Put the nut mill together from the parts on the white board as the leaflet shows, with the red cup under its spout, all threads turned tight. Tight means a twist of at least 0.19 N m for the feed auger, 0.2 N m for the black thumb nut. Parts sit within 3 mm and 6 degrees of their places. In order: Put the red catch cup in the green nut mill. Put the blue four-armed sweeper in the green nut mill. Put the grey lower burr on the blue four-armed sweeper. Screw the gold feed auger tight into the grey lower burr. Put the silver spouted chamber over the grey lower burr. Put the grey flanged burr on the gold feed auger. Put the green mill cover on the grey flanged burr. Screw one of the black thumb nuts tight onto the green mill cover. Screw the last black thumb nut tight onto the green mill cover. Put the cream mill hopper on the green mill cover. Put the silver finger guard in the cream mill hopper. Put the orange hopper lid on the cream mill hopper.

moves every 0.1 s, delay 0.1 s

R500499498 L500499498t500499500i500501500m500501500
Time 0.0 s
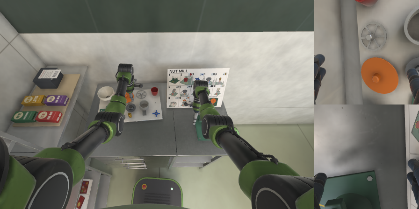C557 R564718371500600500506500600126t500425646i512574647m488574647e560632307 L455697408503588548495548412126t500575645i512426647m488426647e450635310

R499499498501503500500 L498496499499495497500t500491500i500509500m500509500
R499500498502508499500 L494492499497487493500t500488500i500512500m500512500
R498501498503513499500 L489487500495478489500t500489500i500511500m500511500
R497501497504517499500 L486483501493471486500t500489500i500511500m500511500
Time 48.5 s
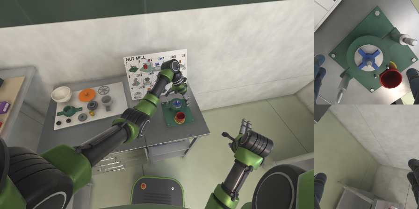C557 R603670316541562566533422553126t500425646i512574647m488574647e543657221 L531680376501600499581499442126t500575645i512426646m488426647e477630309

R499470499e502476503 L499470498e501473501
R499473499e501475502 L499473499e501473501
R499474499e501475501 L499474499e501473501
R499475499e501475500 L499475499e501473501
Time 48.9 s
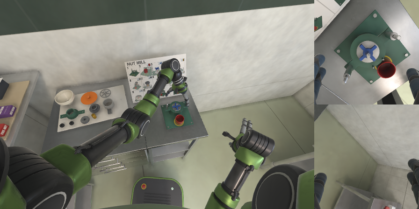C557 R603668316541562566533422553126t500425646i512574647m488574647e544658222 L531679376501600499581499442126t500575645i512426646m488426647e477630310

R499474499e501475501 L499474499e500474501
R499475499e500475500 L499475499e500474501
R499479499e499474499 L499479499e500474501
R499487499e499480498 L499487499e500480501
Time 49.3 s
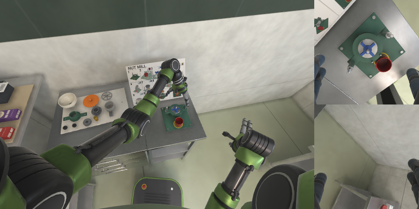C557 R603669316541562566533422553126t500425646i512574647m488574647e544658222 L531679376501600499581499442126t500575645i512426646m488426647e477630310

hold
hold
hold
hold
hold
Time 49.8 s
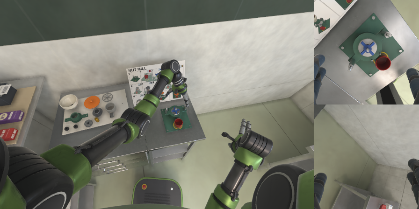C557 R603670316541562566533422553126t500425646i512574647m488574647e543656221 L531681376501600499581499442126t500575645i512426646m488426647e477629310

L484499496500499500500t500499500i500502500m500502500
R499499498 L468501494500496500500t500490500i500510500m500510500
L451502492500494500500t500488500i500512500m500512500
L442504491500492500500t500489500i500511500m500511500
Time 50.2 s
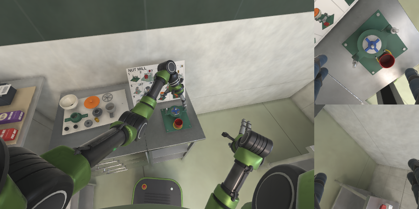C557 R603670316541562566533422553126t500425646i512574647m488574647e543656221 L524681375501600499583499444120t500569646i512432647m488432647e474632308

L436506490500489501500t500489500i500511500m500510500
L434508490500486501500t500489500i500511500m500511500
L434509491500484501500t500489500i500511500m500511500
L434509491500483500500t500489500i500511500m500511500
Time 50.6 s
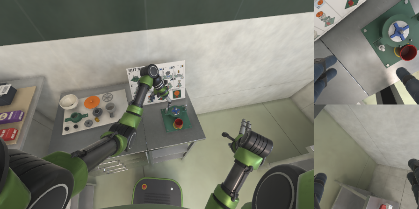C557 R603670316541562566533422553126t500425646i512574647m488574647e543656221 L502683372501600500590499457093t500555646i512446647m488446647e463642299

L434509491500483500500t500489500i500510500m500511500
L434510491500484501500t500498500i500502500m500501500
L434510492500485501500t500499500i500502500m500501500
L434509492500485501500t500499500i500501500m500501500
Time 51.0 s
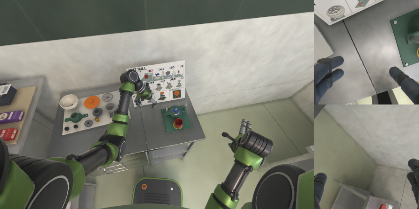C557 R603670316541562566533422553126t500425646i512574647m488574647e543656221 L478687369501600500597499476075t500546646i512455647m488454647e452649290

L434509491500485501500t500494500i500504500m500505500
L434508491500485501500t500500499i500501500m500500499
L434508491500485501500t500497500i500504500m500503500
L434508491500485501500t500500499i500500499m500500499
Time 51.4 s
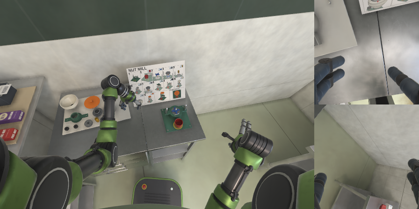C557 R603670316541562566533422553126t500425646i512574647m488574647e544656221 L455690366501600500600499495071t500544646i512457647m488456647e444652283

L434509491500486501500t500495500i500503500m500503500
L434509491500486501500t500499500i500500499m500501500
L434510492500484500500t500501500i500500501
L435511493500481500500t500502500i500499500
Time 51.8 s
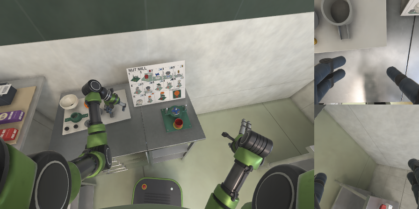C557 R603670316541562566533422553126t500425646i512574647m488574647e544656221 L431694363501600500599499513066t500541645i512459646m488458647e438653280

L437512494500479501500
L439514494500478501500
L441515495500477501500
L442516495501477501500
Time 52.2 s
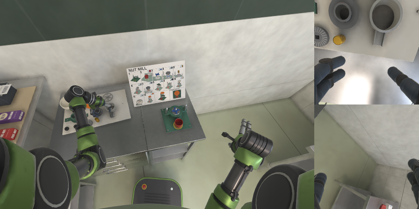C557 R603670316541562566533422553126t500425646i512574647m488574647e544656221 L408699361501600500592499538068t500543645i512458647m488458647e432653278

L443518495501477501500
L445521493501477501500
L451526492500479501500
L458530491500482501500
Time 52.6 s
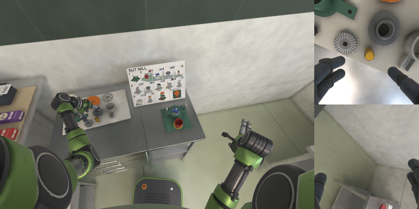C557 R603670316542562566533422553126t500425646i512574647m488574647e544656221 L388706359501600500578499563068t500543645i512458646m488458647e425652278

L469531490500487501500
L480528491500491501500
L490518494
L497508497501498501500
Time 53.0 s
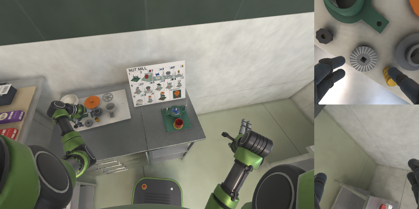C557 R603670316542562566533422553126t500425646i512574647m488574647e544656221 L377717356501600500567500574068t500543645i512458646m488458647e421651278

hold
hold
hold
hold
hold
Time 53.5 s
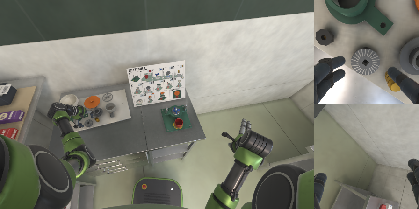C557 R603670316542562566533422553126t500425646i512574647m488574647e544656221 L377718356500600501566500575068t500543645i512458646m488458647e421651277

L502499499
hold
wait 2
L500505498
L499512497499499500500
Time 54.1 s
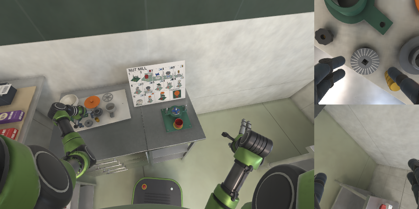C557 R603670316542562566533422553126t500425646i512574647m488574647e544656221 L377718356500600501566500575068t500543645i512458646m488458647e421651277

L499515497
L500513498
L501510498
L501507499
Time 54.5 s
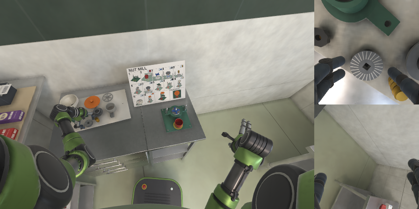C557 R603670316542562566533422553126t500425646i512574647m488574647e544656221 L377723355500600499566500575068t500543645i512458646m488458647e421650278

L500504499
hold
hold
L501499499t500496500i500504500m500504500
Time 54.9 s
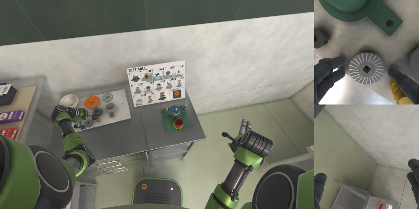C557 R603670316542562566533422553126t500425646i512574647m488574647e544656221 L377725355500600500566500576068t500543645i512458646m488458647e420650278

Lt500495500i500505500m500505500
Lt500495500i500505500m500505500
Lt500495500i500505500m500505500
Lt500495500i500505500m500505500
Lt500495500i500505500m500505500
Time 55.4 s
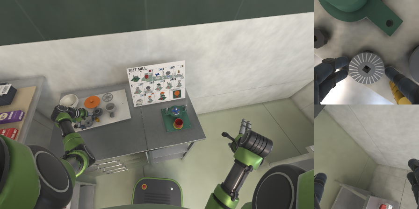C557 R603670316542562566533422553126t500425646i512574647m488574647e544656221 L377725355500600500566500575058t500538645i512463647m488463647e420650278

Lt500495500i500505500m500505500
Lt500501500i500505500m500505500
Lt500501500i500499500m500505500
Lt500497500i500501500m500501500
Lt500492499i500503499m500502499
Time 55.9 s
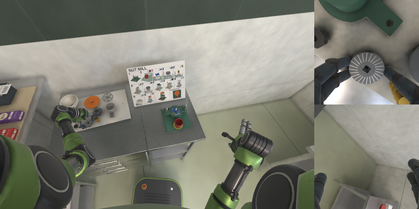C557 R603670316542562566533422553126t500425646i512574647m488574647e544656221 L377725355500600500566500575050t500534646i512467647m488468647e420650278

Lt500488498i500508499m500505499
Lt500489498m500507499
L500497499t500489498i500509499m500508499
L500495499
L500491499
L501486499t500490498m500508498
L501483499
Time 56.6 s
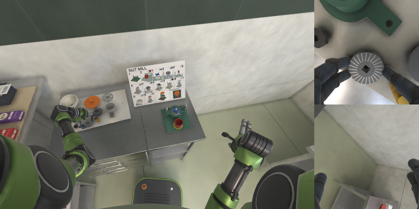C557 R603670316542562566533422553126t500425646i512574647m488574647e544656221 L377724355500600499566500575049t500533645i512467647m488468647e420650278

L501482499
L501487499
hold
R501500499
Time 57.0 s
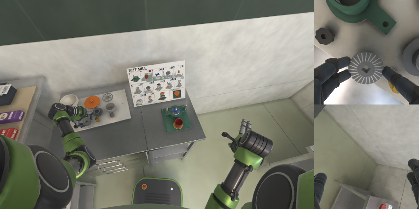C557 R603670316542562566533422553126t500425646i512574647m488574647e544656221 L377719355500600500566500575049t500533645i512467647m488468647e421651277

hold
hold
L503485500500499500500
L507473501501498500500
L521464504
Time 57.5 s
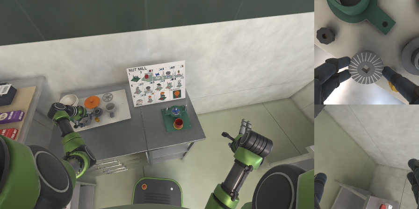C557 R603670316542562566533422553126t500425646i512574647m488574647e544656221 L377718355500600499565500576049t500533645i512467647m488468647e421651277

L536464505
L551469507
L560476506
L565483506
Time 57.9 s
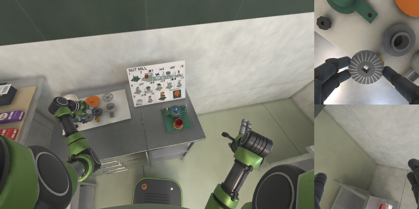C557 R603670316542562566533422553126t500425646i512574647m488574647e544656221 L388706358500600500564500577049t500533645i512467647m488468647e427653274

L566486506500501500500
L566488505
L566489505500502500500
L567490505500502500500
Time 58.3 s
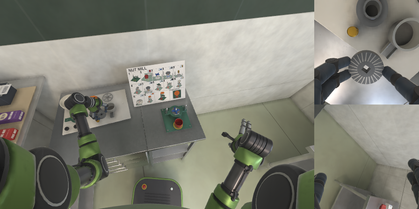C557 R603670316542562566533422553126t500425646i512574647m488574647e544656221 L410701360499600500565500576049t500533645i512467647m488469647e436656269

L567490505
L567490505500502500500
L567489505
L567490505501502500500
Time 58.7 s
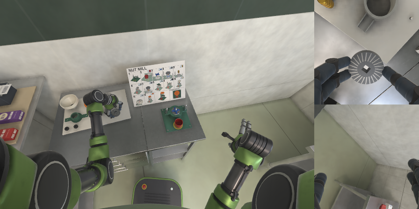C557 R603670316542562566533422553126t500425646i512574647m488574647e544656221 L434697363499600500566501575049t500533645i512467647m488469647e442657267

L566490505
L566490505
L566489505500502499500
L567490505
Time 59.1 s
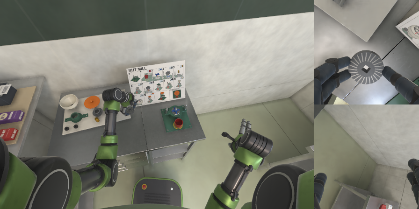C557 R603670316542562566533422553126t500425646i512574647m488574647e544656221 L458694365498600500568501574049t500533645i512467647m488469647e446657268

L567490505500502499500
L566491505501502500500
L566490505
L566490505
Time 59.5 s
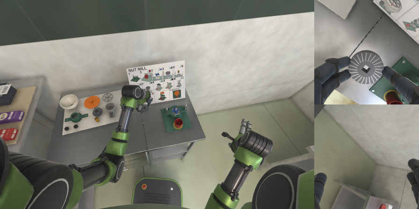C557 R603670316542562566533422553126t500425646i512574647m488574647e544656221 L482691368498600500570501572049t500533645i512467647m488469647e452656273

L566491505500502500500
L566492506
L566494506
L565499506501501499500
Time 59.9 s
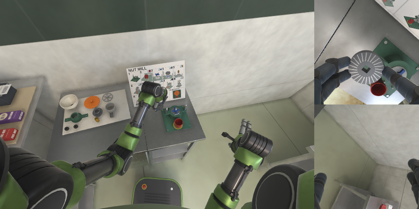C557 R603670316542562566533422553126t500425646i512574647m488574647e543656221 L506689370497600500571502571049t500533645i512467647m488469647e461652281

L561505506501501499500
L549516507
L535525507
L518528507
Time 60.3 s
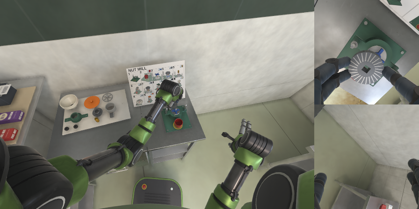C557 R603670316542562566533422553126t500425646i512574647m488574647e543656221 L528691373497600500572502570048t500533645i512467647m488469646e471646288

L505525505501499500500
L499516503
hold
hold
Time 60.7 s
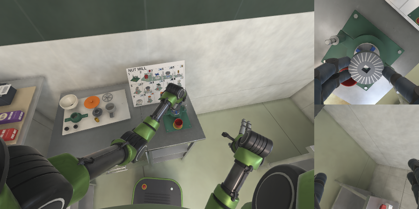C557 R603670316541562566533422553126t500425646i512574647m488574647e543656221 L533700376497600501571502570048t500533645i512467647m488469646e474644290

hold
hold
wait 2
L497499500
hold
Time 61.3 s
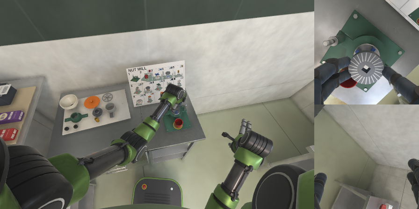C557 R603670316541562566533422553126t500425646i512574647m488574647e543656221 L533700376497600501571501570048t500533645i512467647m488469646e474644290

hold
hold
L500499498
L501501497500499500500
L500504497
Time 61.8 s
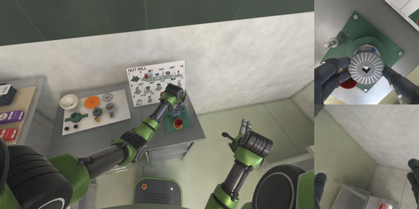C557 R603670316541562566533422553126t500425646i512574647m488574647e543656221 L532701376497600501571501570048t500533645i512467647m488469646e474644290

L500506498
L499508499
L499508499
L499509499501500499500
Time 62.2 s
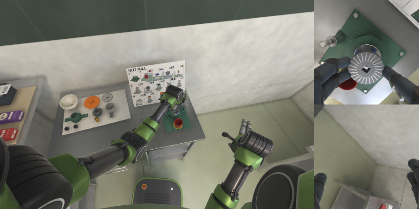C557 R603670316541562566533422553126t500425646i512574647m488574647e543656221 L532703376497600501570501571048t500533645i512467647m488469646e474644290

L499509499
L499509499
L499508499500500500500
L499507499
